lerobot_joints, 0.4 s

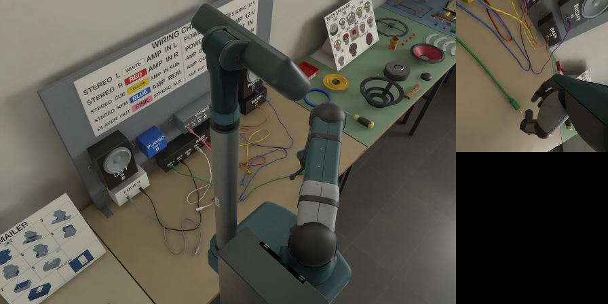R joints -34 69 97 -27 -32, 545 315 39, 30 -19 -94, 52 86 -1, 11, tips 18 29 106, 18 65 108, 6 44 74. Torso joints 803. Base. Camera -373 -164 1326, 44 46 -77, 72 -69 0
{"j1.pos": -33.6, "j2.pos": 68.7, "j3.pos": 97.4, "j4.pos": -27.4, "j5.pos": -32.4, "grip.pos": 11, "thumb_x.pos": 17.5, "thumb_y.pos": 28.7, "thumb_z.pos": 106.4, "index_x.pos": 17.8, "index_y.pos": 65.3, "index_z.pos": 107.8, "middle_x.pos": 6.3, "middle_y.pos": 43.6, "middle_z.pos": 74.0, "t1.pos": 803.2, "forward.pos": 0.0, "left.pos": 0.0, "turn_left.pos": 0.0}

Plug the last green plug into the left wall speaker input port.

{"j1.pos": -34.6, "j2.pos": 72.8, "j3.pos": 95.1, "j4.pos": -29.2, "j5.pos": -31.2, "grip.pos": 11, "thumb_x.pos": 17.7, "thumb_y.pos": 28.9, "thumb_z.pos": 106.5, "index_x.pos": 17.7, "index_y.pos": 65.1, "index_z.pos": 108.0, "middle_x.pos": 6.3, "middle_y.pos": 43.6, "middle_z.pos": 73.4, "t1.pos": 803.2, "forward.pos": -0.2, "left.pos": 0.0, "turn_left.pos": 0.0}
